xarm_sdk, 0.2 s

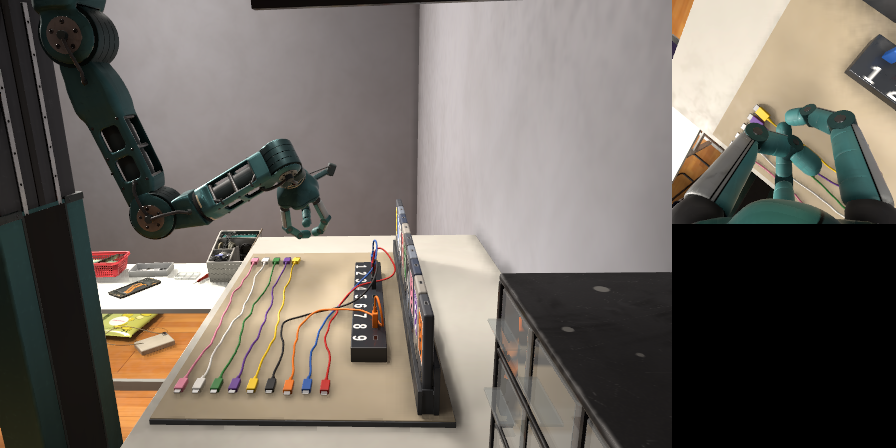R 429 223 99, 12 39 -91, 27 -90 -35, 16, tips 0 27 101, 9 5 145, -9 5 145. Base. Camera 759 -858 436, -23 93 -27, 97 24 -3
arm.set_servo_cartesian([429.2, 223.2, 98.9, -159.2, -12.2, 12.4])
arm.set_gripper_position(91)
arm.move_thumb(0.0, 27.4, 100.7)
arm.move_index(9.1, 5.2, 145.2)
arm.move_middle(-9.3, 5.4, 145.4)
base.move(0.0, 0.0, 0.0)

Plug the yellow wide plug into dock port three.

arm.set_servo_cartesian([405.1, 236.2, 86.0, -154.6, -3.8, 11.3])
arm.set_gripper_position(95)
arm.move_thumb(0.0, 27.5, 101.7)
arm.move_index(9.9, 5.2, 146.0)
arm.move_middle(-10.1, 5.2, 146.2)
base.move(-0.1, 0.0, 0.0)
